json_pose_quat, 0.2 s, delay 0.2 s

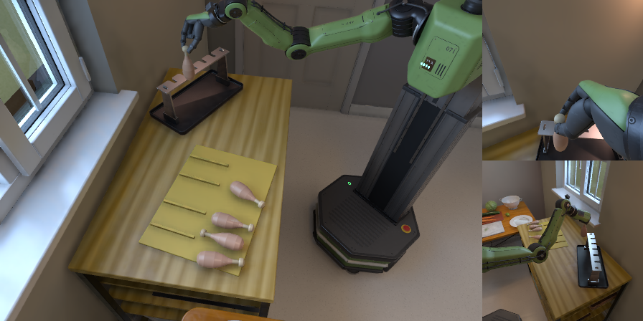R 629 -581 326, 52 -4 -85, 2 -100 6, 9, tips 14 30 124, 15 62 125, 7 45 63, -10 43 56. Base. Camera 1119 310 913, -41 -51 -76, -78 62 1
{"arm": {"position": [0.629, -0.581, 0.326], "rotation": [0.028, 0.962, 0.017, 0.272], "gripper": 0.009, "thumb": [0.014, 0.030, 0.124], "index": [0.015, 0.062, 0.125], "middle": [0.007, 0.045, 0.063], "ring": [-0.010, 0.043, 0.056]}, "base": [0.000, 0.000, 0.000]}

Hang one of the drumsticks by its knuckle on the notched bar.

{"arm": {"position": [0.583, -0.674, 0.333], "rotation": [0.062, 0.954, -0.069, 0.286], "gripper": 0.000, "thumb": [0.018, 0.051, 0.117], "index": [0.019, 0.041, 0.118]}}
